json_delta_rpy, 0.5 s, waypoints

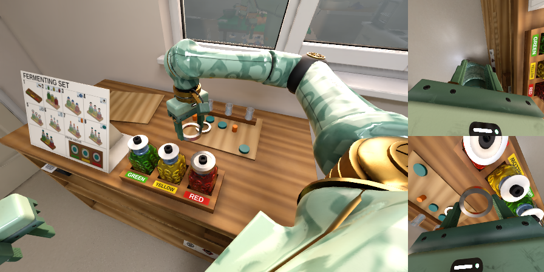R 455 -259 173, 0 -1 -100, -4 100 -1, 70. L 403 149 168, 17 2 -98, 9 -100 0, 40. Base. Head -40 45. Camera 143 -52 519, 54 -45 -71, -64 -77 0

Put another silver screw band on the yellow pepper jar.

{"right": {"position": {"x": -5.7, "y": 85.3, "z": 23.7}, "rotation": {"roll": 0.6, "pitch": 0.1, "yaw": 41.7}, "grip": 0.53}, "left": {"position": {"x": -0.2, "y": -0.1, "z": 0.1}}, "base": {"forward": 0.2, "left": 0.0, "turn_left": 0.0}}
